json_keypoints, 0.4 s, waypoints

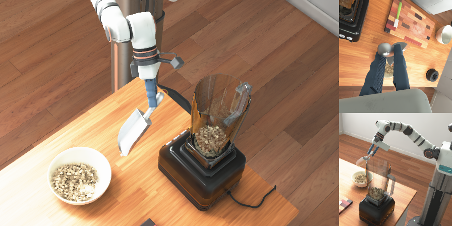R 468 -513 460, 52 -25 -82, 49 -70 52, 21. Camera 1046 -1168 1661, -36 45 -82, 71 70 8
{"arm": {"points": [405.5, -483.8, 558.6, 457.7, -499.3, 449.7, 477.8, -527.7, 471.0]}}

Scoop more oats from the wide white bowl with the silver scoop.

{"arm": {"points": [415.2, -509.1, 477.7, 453.7, -541.5, 368.3, 463.3, -556.2, 377.9]}}
